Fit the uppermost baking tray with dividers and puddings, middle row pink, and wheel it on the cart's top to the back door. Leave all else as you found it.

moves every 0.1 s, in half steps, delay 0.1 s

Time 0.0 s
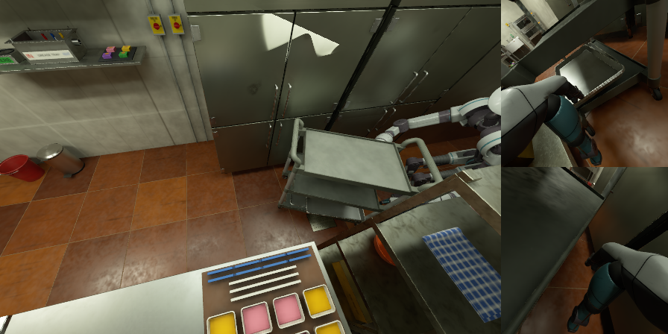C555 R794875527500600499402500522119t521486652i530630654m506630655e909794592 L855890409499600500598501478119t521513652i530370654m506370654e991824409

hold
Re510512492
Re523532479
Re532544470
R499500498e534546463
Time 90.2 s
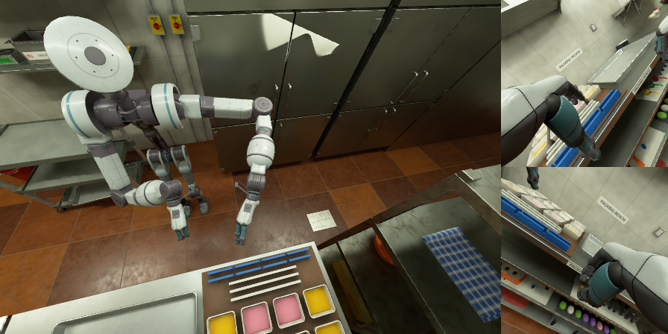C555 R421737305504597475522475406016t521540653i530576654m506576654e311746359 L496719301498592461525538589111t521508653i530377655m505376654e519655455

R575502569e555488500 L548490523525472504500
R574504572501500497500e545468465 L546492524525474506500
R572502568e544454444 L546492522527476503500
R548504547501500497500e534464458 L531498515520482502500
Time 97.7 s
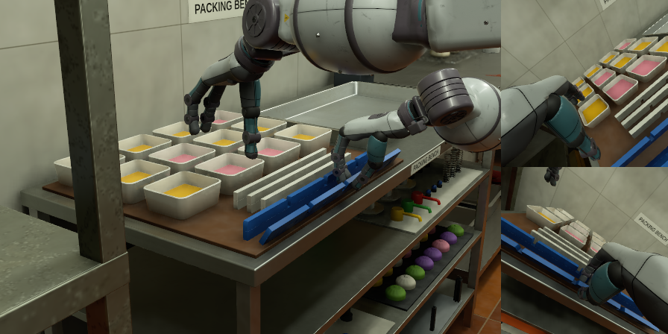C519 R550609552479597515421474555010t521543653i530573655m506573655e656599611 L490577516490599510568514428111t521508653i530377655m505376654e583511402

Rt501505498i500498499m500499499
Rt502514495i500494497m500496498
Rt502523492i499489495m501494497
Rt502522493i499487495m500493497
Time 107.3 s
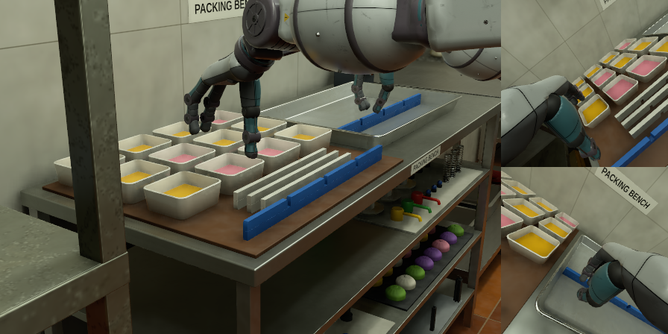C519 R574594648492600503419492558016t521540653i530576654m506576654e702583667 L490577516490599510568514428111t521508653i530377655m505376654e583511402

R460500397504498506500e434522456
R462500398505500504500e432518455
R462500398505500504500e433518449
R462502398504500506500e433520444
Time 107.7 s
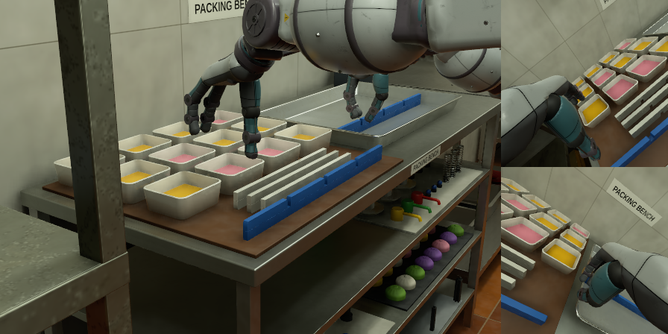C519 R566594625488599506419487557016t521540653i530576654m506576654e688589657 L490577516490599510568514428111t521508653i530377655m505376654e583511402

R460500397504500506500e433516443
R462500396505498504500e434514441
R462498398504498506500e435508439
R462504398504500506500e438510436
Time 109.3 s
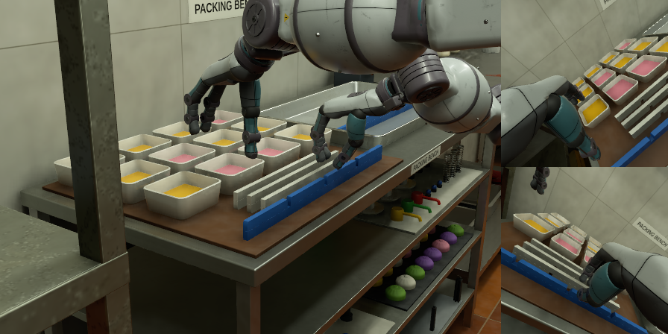C519 R540600558479597515421474555016t522540653i530576654m506577654e648592615 L490577516490599510568514428111t521508653i530377655m505376654e583511402

hold
hold
R501516498e498490514
R504530495e496484524
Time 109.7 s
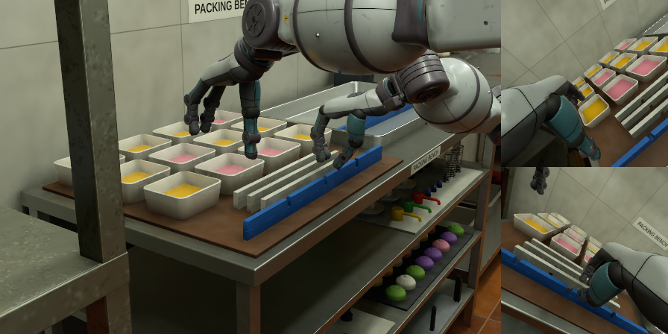C519 R540600558479597515421474555016t522540653i530576654m506576654e648592615 L489577515490599510568514428111t521508653i530377655m505376654e583511402

R503530497e499492517
R506524496e506504507
R509514495
R510508493
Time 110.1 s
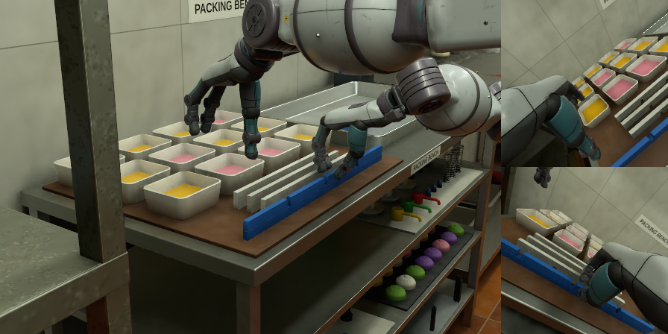C519 R541605557479597515421474555016t522540653i530576654m506577654e648591618 L490577516490599510568514428111t521508653i530377655m505376654e583511402

R510514493
R507522494
R503522497
hold
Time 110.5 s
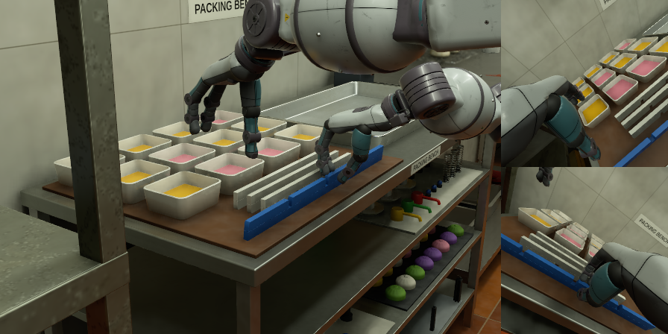C519 R543608556478597515421474555017t522540653i530577655m506577654e649592618 L490577516490599510568514428111t521508653i530377655m505376654e583511402

hold
hold
hold
hold
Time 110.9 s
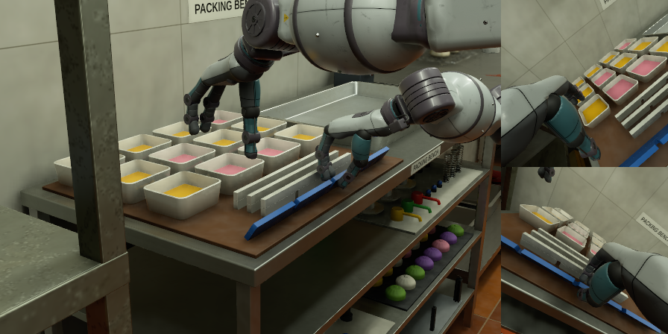C519 R543610556479597515421474555017t521539653i530576654m506577654e650592617 L489577516490599510568514428111t521508653i530377655m505376654e583511402

Rt500504500i500497500m500497500
Rt500505500i500495500m500495500
Rt500505500
Rt500505500i500495500m500495500
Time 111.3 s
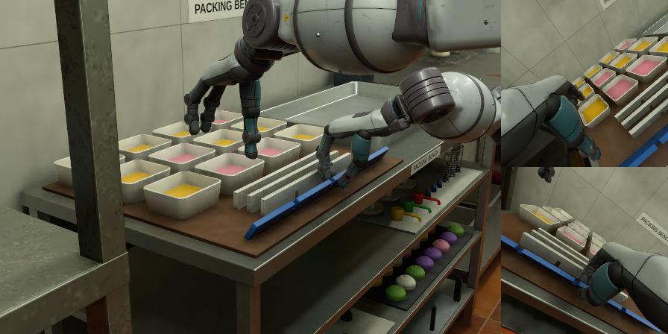C519 R543610556479597515421474555014t522541653i530575655m506575654e650592617 L490577516490599510568514428111t521508653i530377655m505376654e583511402

Rt500501500i500499500m501500500
Rt501508497i500495498m500498499
Rt502517494i500491496m500496497
Rt502523491i500486494m500493496
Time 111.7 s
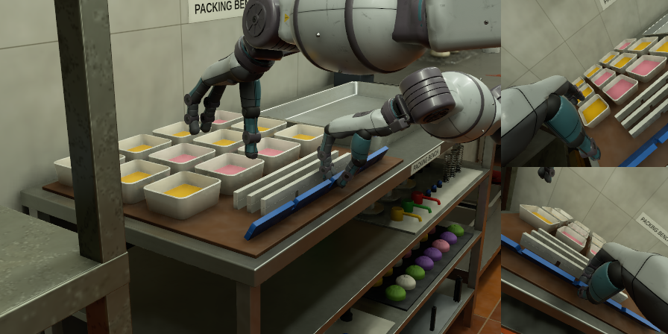C519 R543609556479597515421474555008t522544654i530572655m506572655e650592617 L490577516490599510568514428111t521508653i530377655m505376654e583511402

Rt502520493
Rm501493497
R503490499i499486495
R503472497
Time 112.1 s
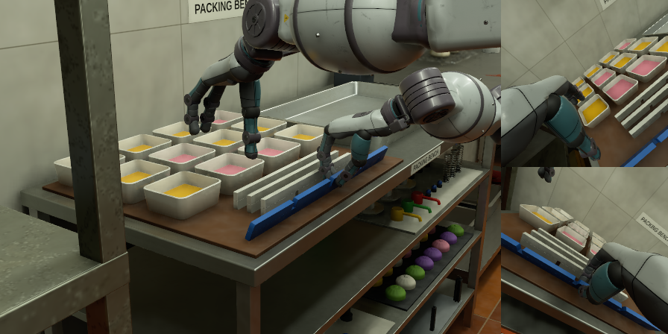C519 R543610556479597515421474555005t522546652i530571654m506572654e650592617 L490577516490599510568514428111t521508653i530377655m505376654e583511402

R505454498
R506440501e482482507
R510438511e483480514
R512442527498500499500e492482523
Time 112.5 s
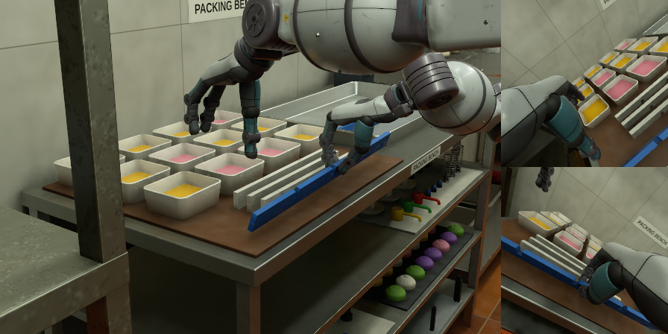C519 R544601556479597515421474555005t522546652i530571654m506572654e647590618 L490577515490599510568514428111t521508653i530377655m505376654e583511402

R512456547e505488533
R515468565497500497500e518490545
R518482580e528494556
R516492594497502497500e540496563
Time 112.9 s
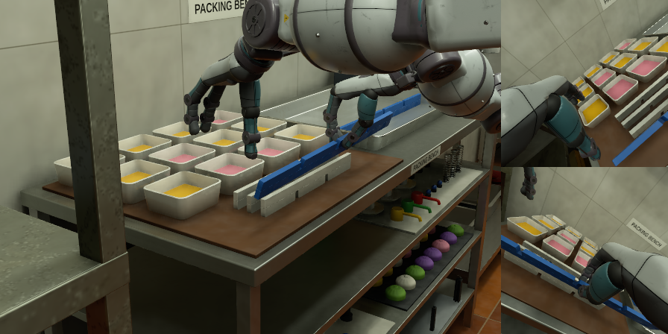C519 R547591565480597513420476556005t522546652i530571654m506572654e648587625 L490577515490599510568514428111t521508653i530377655m505376654e583511402

R517500601498502495500e547496567
R516500603497500497500e551492568
R518502604497500497500e554492565
R518502604497502497500e554492561
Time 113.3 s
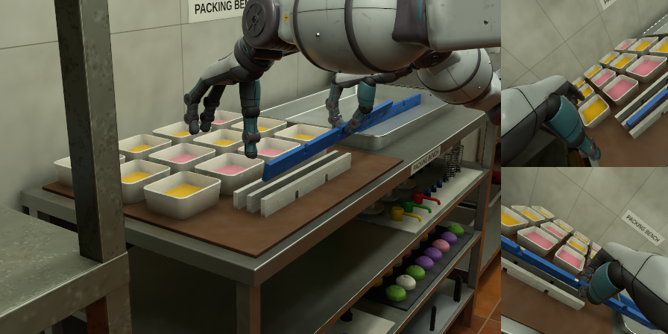C519 R550590586483598512420479556005t522546653i530571654m506572654e658586640 L489577516490599510568514428111t521508653i530377655m505376654e583511402

R516500603499502497500e553488558
R516502603497500497500e554486556
R516502603497500497500e555484554
R518500604497502497500e554482552
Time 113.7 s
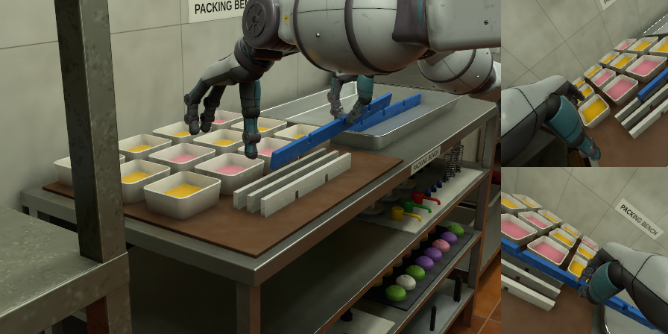C519 R554591609485598510420482557005t522546653i530571654m506572654e670584653 L490577516490599510568514428111t521508653i530377655m505376654e583511402

R519500602497502497500e553480549
R517502601497500497500e554478547
R516502603499500497500
R518500604499500497500
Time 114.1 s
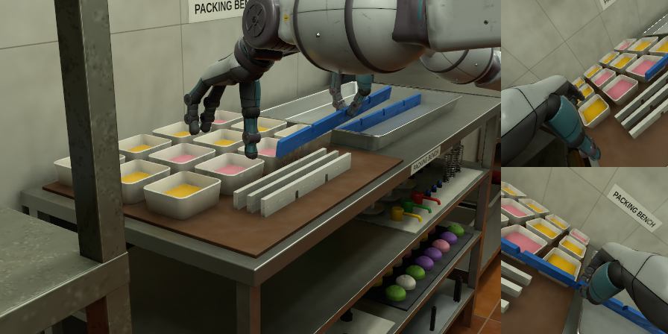C519 R557591631488599508420486558005t522546653i530571654m506572654e682580664 L490577516490599510568514428111t521508653i530377655m505376654e583511402

R519502602497500497500
R518502604497502497500
R516502603497502497500e541470535
R516500603497500497500
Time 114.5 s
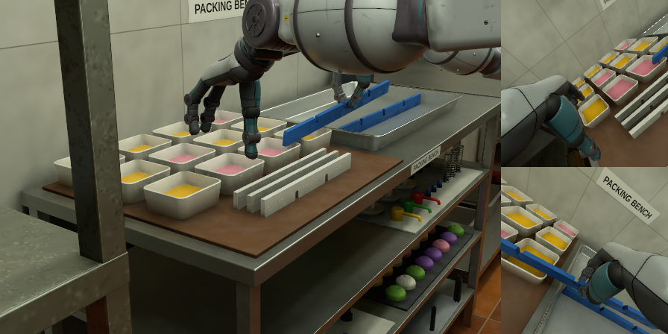C519 R561592654491599506420489559005t522546653i530571654m506572654e692575672 L490577516490599510568514428111t521508653i530377655m505376654e583511402

R518500604497500497500
R518500604497502497500
R517500601
R517500601499500497500
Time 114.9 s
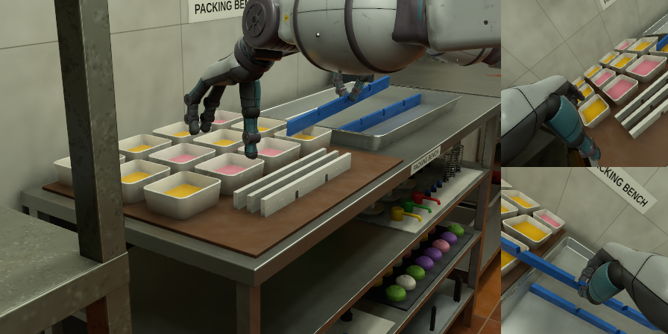C519 R565592677494600504420493559005t522546653i530571654m506572654e700569678 L490577516490599510568514428111t521508653i530377655m505376654e583511402

R518502604497500497500e523470523
R516500603497500497500e519470521
R518500604e514474517
R517502601499502497500e509476515
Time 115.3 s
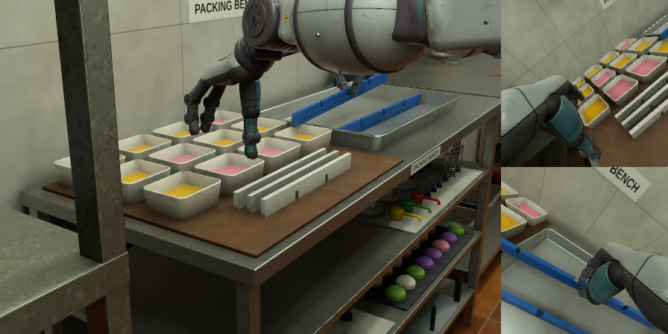C519 R568592697496600502420496559005t522546653i530571654m506572654e705563683 L490577516490599510568514428111t521508653i530377655m505376654e583511402

R518500604497502497500
R516500603
R514500583498500499500
R508500541
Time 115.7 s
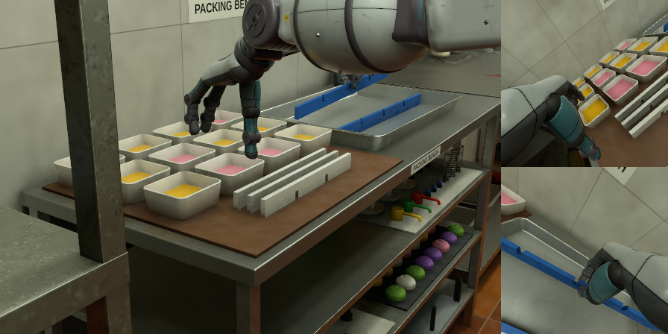C519 R572593722499600500420499560005t522546653i530571654m506572654e705558686 L490577516490599510568514428111t521508653i530377655m505376654e583511402

hold
hold
hold
hold
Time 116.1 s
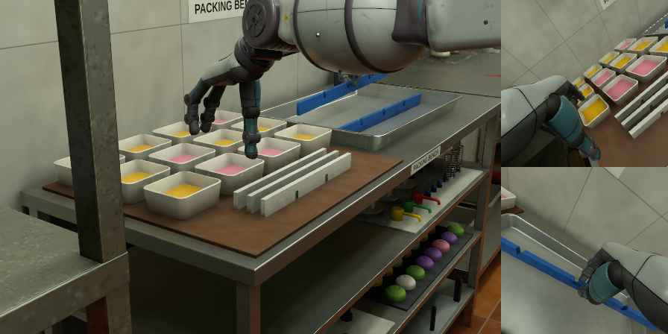C519 R573593727499600500420500560005t522546653i530571654m506572654e705557686 L490577516490599510568514428111t521508653i530377655m505376654e583511402

hold
hold
R500498500
R498506499498500499500
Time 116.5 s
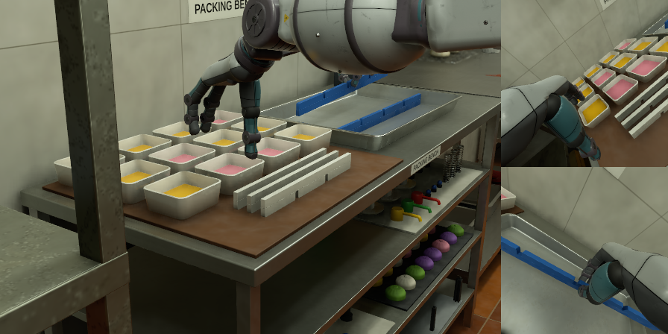C519 R573593727499600500420500560005t522546653i530571654m506572654e705557686 L490577516490599510568514428111t521508653i530377655m505376654e583511402

R498526499494500499500
R498542499491500500500
R500544500491502500500
R500536500
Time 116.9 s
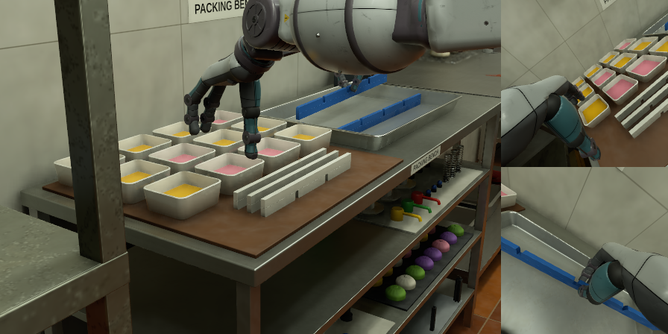C519 R573597727500600497420502560005t522546653i530571654m506572654e705559685 L490577515490599510568514428111t521508653i530377655m505376654e583511402

R500530500497500501500
R500528500
R501524498
R501522498
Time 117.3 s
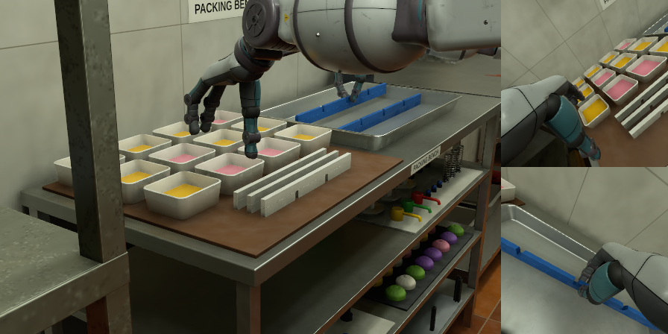C519 R573605727500600493420504560005t522546653i530571654m506572654e704562683 L490577516490599510568514428111t521508653i530377655m505376654e583511402

R500520500
R500514500
R500506500
hold
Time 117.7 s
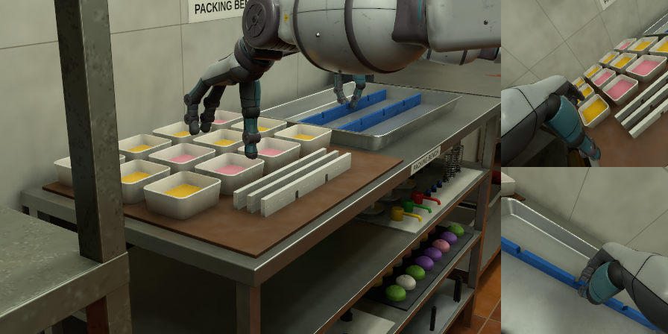C519 R573610727500600493420504560005t522546653i530571654m506572654e704563683 L490577516490599510568514428111t521508653i530377655m505376654e583511402

hold
hold
hold
R500502500t502510497i500492497m500496498
Rt500501500i500499500m500499500
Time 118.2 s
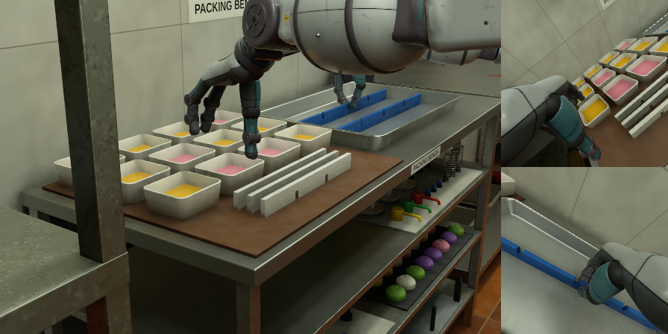C519 R573610727499600493420503560005t522546653i530571654m506572654e704563682 L490577516490599510568514428111t521508653i530377655m505376654e583511402

Rt500499500i500501500m500501500
hold
Rt500500499i500501500m500501500
Rt500499500i500501500m500501500
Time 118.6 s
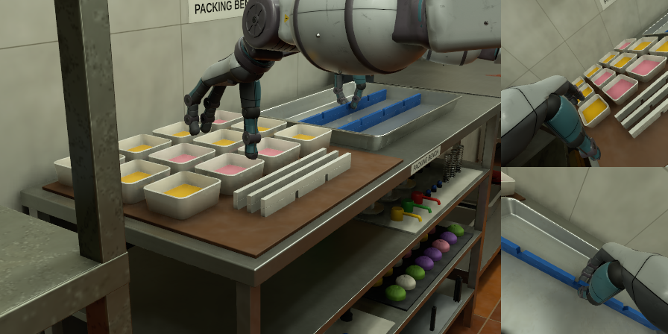C519 R573610727499600493420504560008t522544653i530573655m506573654e704563682 L490577515490599510568514428111t521508653i530377655m505376654e583511402

Rt500498500i500503500m500503500
Rt500498500
Rm500501500
Rt500498500
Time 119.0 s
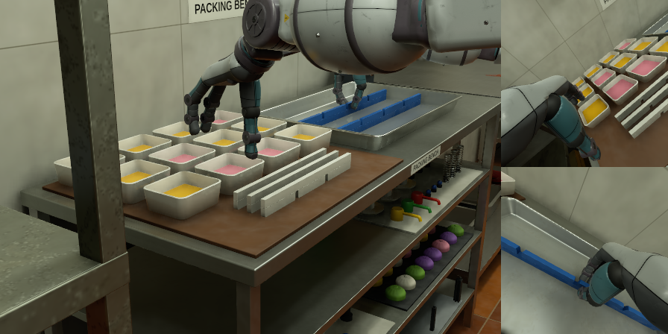C519 R573610727499600493420504560013t521542653i530575655m506576654e704563682 L490577516490599510568514428111t521508653i530377655m505376654e583511402

R499482497
R497444492m500501500
R493422477502500501500t500499501e500474515
R490434454502500501500e500482509
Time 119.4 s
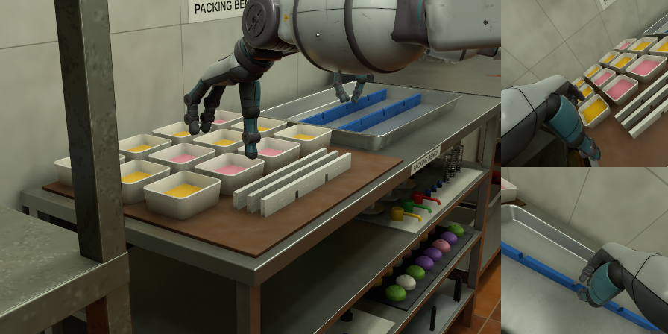C519 R573605726499600493420503560014t521541653i530576655m506575654e704562683 L490577516490599510568514428111t521508653i530377655m505376654e583511402

R484462432502500501500e498500499
R476476415503500503500e494512493
R474490404503500503500e491518490
R475498397503498503500
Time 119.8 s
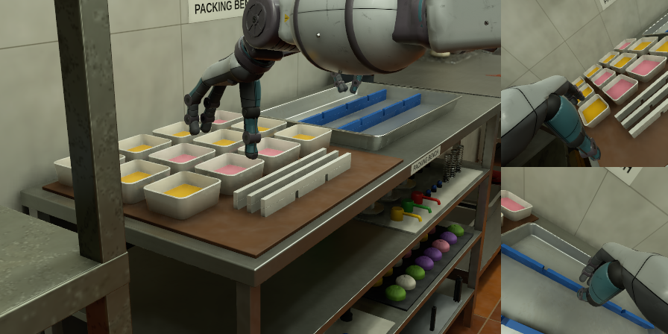C519 R568594710497600496420500560015t521540654i530576655m506576654e704561684 L490577515490599510568514428111t521508653i530377655m505376654e583511402

R472498394503498503500
R472500394503500503500
R472500394505500504500
R473502392505498504500
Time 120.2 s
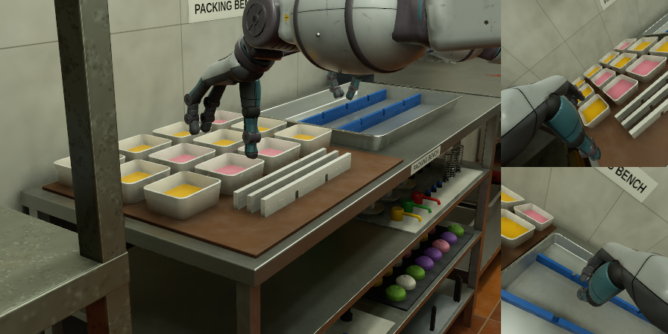C519 R563594690494600498420496560015t521540654i530576655m506576654e700567680 L490577516490599510568514428111t521508653i530377655m505376654e583511402

R473500392503498503500e465522476
R472500394503500503500e461520474
R472498394505500504500e456522470
R473502392
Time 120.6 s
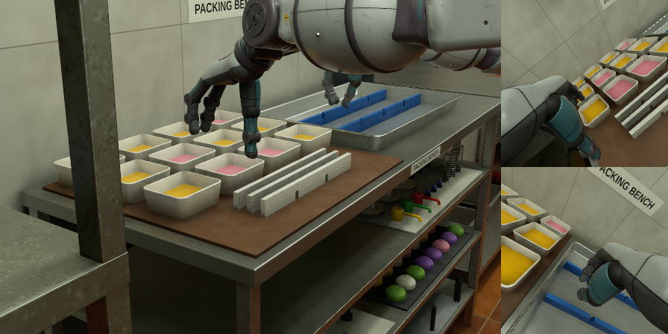C519 R557594664491600502420491559015t521540654i530576655m506576654e693572674 L490577516490599510568514428111t521508653i530377655m505376654e583511402

R472500394503498503500
R472500394505498504500
R475502393505500504500e448520460
R475500393505500504500
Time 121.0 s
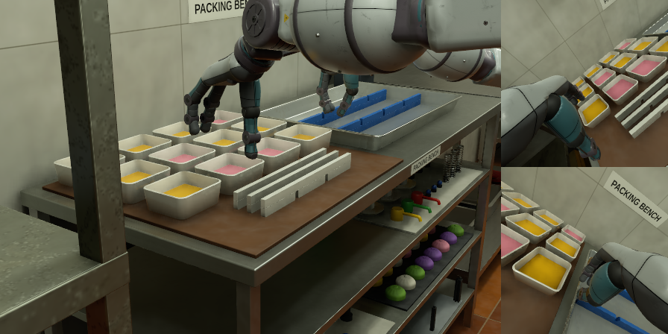C519 R551594640488599505420487558015t521540654i530576655m506576654e683578666 L490577516490599510568514428111t521508653i530377655m505376654e583511402

R472498394505498504500
R472500394503498503500
R472502394503500503500e441514446
R473502392505500504500e441510446
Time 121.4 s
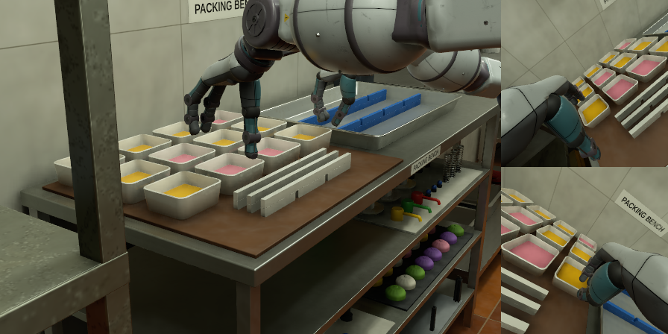C519 R546594620485599508420483558015t521540654i530576655m506576654e671582655 L490577516490599510568514428111t521508653i530377655m505376654e583511402

R473500392505498504500e442508442
R475500393505498504500e442508438
R474500395505500504500e444506434
R474502395503500503500e445506430
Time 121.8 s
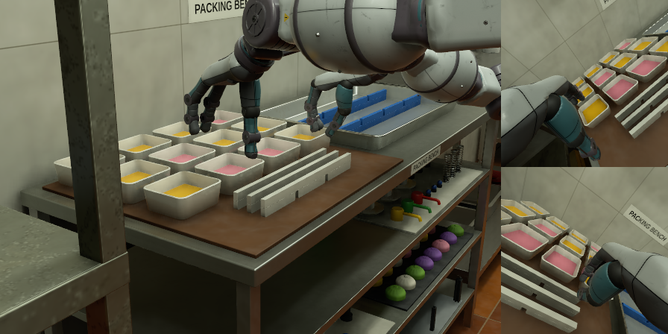C519 R539594594482598512420478556015t521540654i530576655m506576654e658584642 L490577516490599510568514428111t521508653i530377655m505376654e583511402

R472504394503500503500e448504429
R474510395503498503500e451504426
R475518397503498503500e456500431
R474526399e448478449
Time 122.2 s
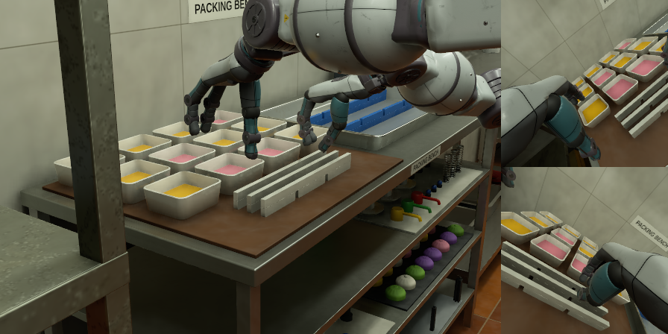C519 R534596574480597514421476556015t521540654i530576655m506576654e647585627 L490577516490599510568514428111t521508653i530377655m505376654e583511402

R480526421e450464474
R490514463e473476492
hold
hold
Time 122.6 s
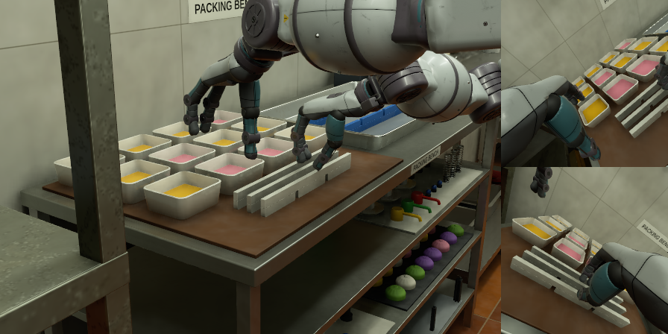C519 R530600557479597515421474556015t521540654i530576655m506576654e638580619 L489577515490599510568514428111t521508653i530377655m505376654e583511402

R501498503500500500500
hold
hold
hold
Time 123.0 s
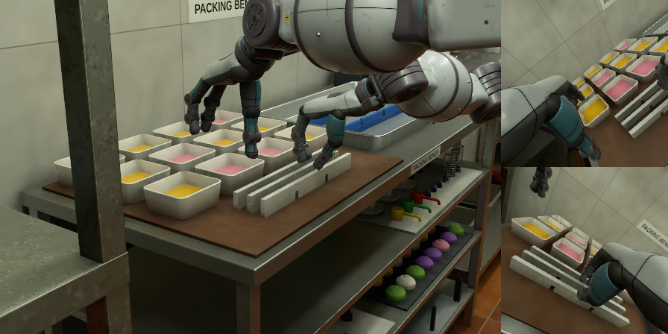C519 R530600558479597515421474556015t521540654i530576655m506576654e638580619 L490577516490599510568514428111t521508653i530377655m505376654e583511402

hold
R502516501e497490512
R503530499e493482521
R503530499e494482519
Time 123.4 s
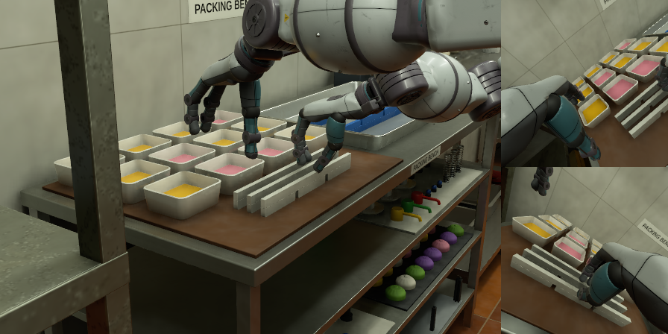C519 R530601557479597515421474556015t521540654i530576655m506576654e637580620 L490577516490599510568514428111t521508653i530377655m505376654e583511402

R503520497e494486513
R508512492e493486510
R511510490e494490508
R510512493e500496504
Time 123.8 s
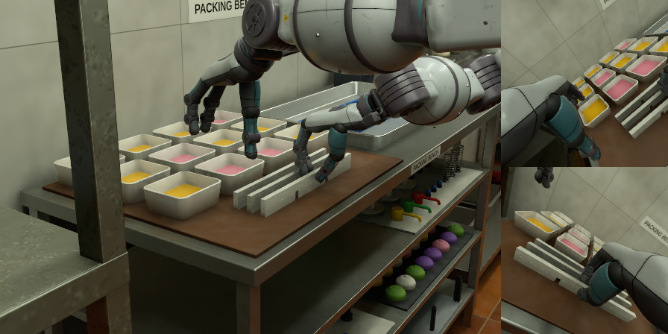C519 R531607556479597515421474556015t521540654i530576655m506576654e636576623 L490577516490599510568514428111t521508653i530377655m505376654e583511402

R506518496e504504500
R503514499
hold
hold
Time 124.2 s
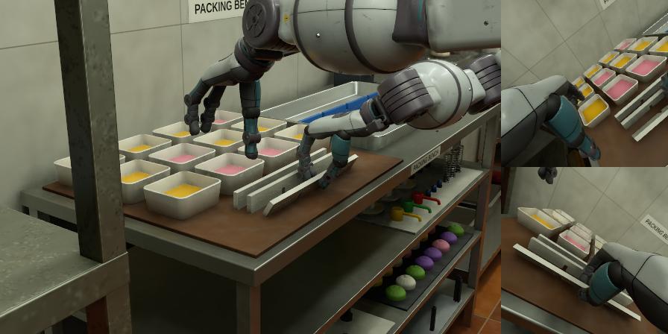C519 R533610556479597515421474556016t521540654i530576655m506576654e636576624 L490577516490599510568514428111t521508653i530377655m505376654e583511402

R500500500
hold
hold
hold
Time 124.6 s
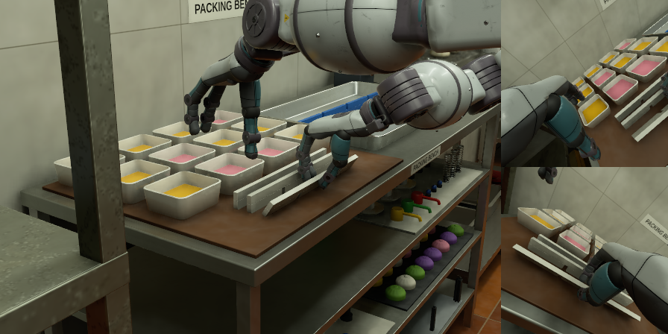C519 R533610556479597515421474556016t521540654i530576655m506576654e636576624 L490577516490599510568514428111t521508653i530377655m505376654e583511402

Rt500505500i500496500m500497501
Rt500506500i500495500m500496501
Rt500507500i500495500m500495500
Rt500501500i500499500m500494500
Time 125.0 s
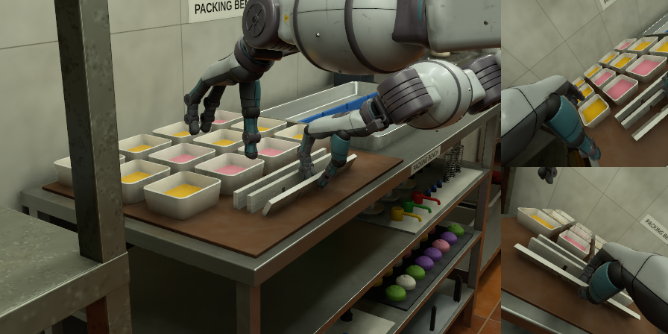C519 R533610556479597515421474556009t521544654i530573655m506574655e636576624 L490577516490599510568514428111t521508653i530377655m505376654e583511402

Rt500505498i500496499m500498499
Rt501514495i499491497m500496498
Rt502523492i499487495m500494496
Rt503523491i499485494m500492496
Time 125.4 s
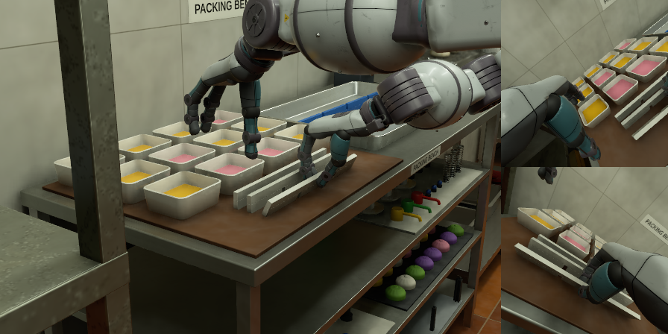C519 R533610556479597515421474556006t521546653i530572655m506572655e636576624 L490577516490599510568514428111t521508653i530377655m505376654e583511402

R501490498t503522492
R503470497
R505450498i500484494
R510440502500498500500e488478512
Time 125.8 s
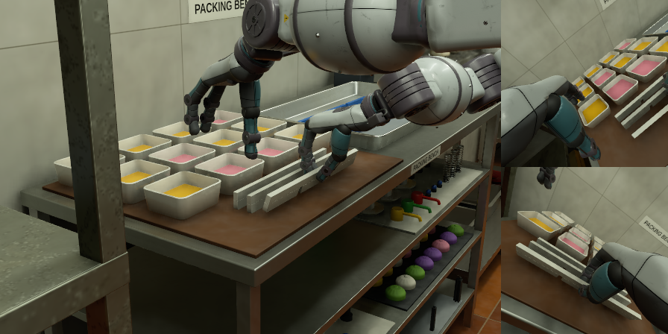C519 R533607555479597514421474556004t521547653i529572655m506572655e636576624 L490577516490599510568514428111t521508653i530377655m505376654e583511402

R512438512501494498500e493474525
R516444529501492498500e504476541
R520456548500486496500e519480561
R525470568500482496500e537482580
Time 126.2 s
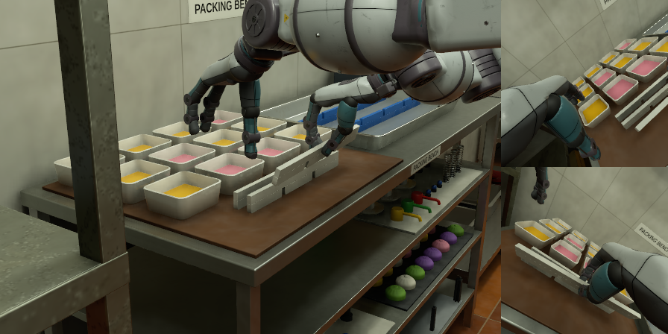C519 R536593559479597514418475551004t521547653i530572655m506572655e635571629 L489577515490599510568514428111t521508653i530377655m505376654e583511402

R526480586500478496500e552480595
R528492595501474494500e569480602
R532500601501472494500e581478605
R531498603501472494500e586472603
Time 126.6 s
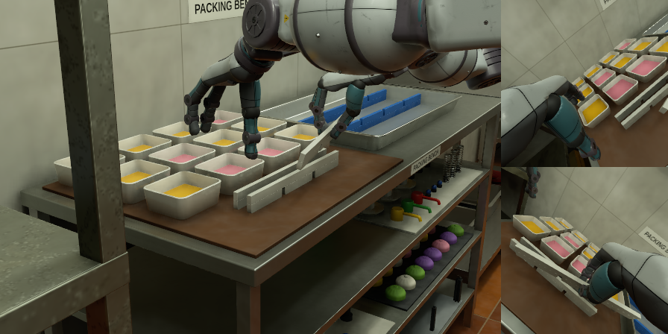C519 R542590578480597511409478536004t521547653i530572655m506572655e646567649 L490577516490599510568514428111t521508653i530377655m505376654e583511402

R531500605499472493500e589468596
R529502604499472493500e592464588
R529502602500472496500e593460582
R529500604500472496500e592456575
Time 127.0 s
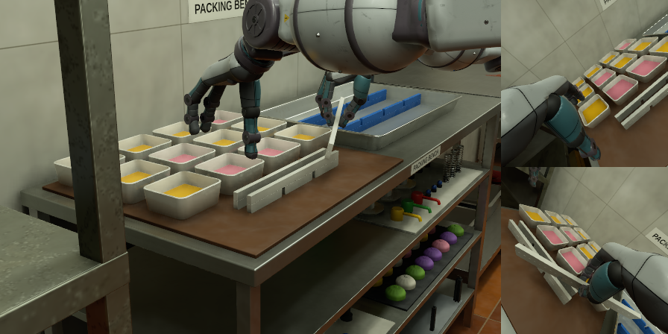C519 R548590600482598508403481515004t521547653i530572655m506572655e664560669 L490577516490599510568514428111t521508653i530377655m505376654e583511402

R531500605499472493500e589452567
R531500605499472493500e585448559
R529502604499472493500e581448550
R529502602499472493500e575450544
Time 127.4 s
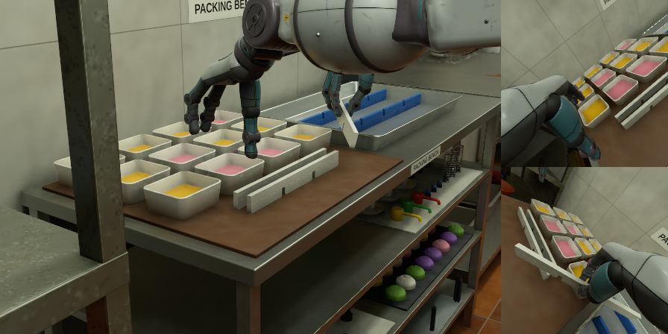C519 R555589622485599505401485494004t521547653i530572655m506572655e683550684 L490577516490599510568514428111t521508653i530377655m505376654e583510402

R529500602500470496500e567450536
R531502605500470496500e561452531
R530500607499472493500
R529500604499472493500t502520493
